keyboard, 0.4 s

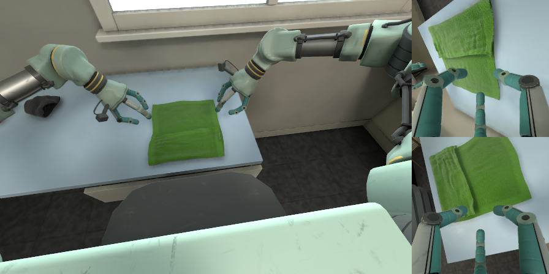R 66 440 430, -51 86 -10, 57 42 71, 55, tips 0 -36 147, 31 18 147, -31 18 146. L -225 439 389, 52 86 4, -76 48 -45, 55, tips 0 35 147, 31 -18 147, -31 -18 146. Base. Head -8 56. Camera 1364, 0 83 55, 100 0 0

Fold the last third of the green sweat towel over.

R> a20 w65 i4 q3 l16 x1 L> d3 f1 w68 k1 e3 j16 x1
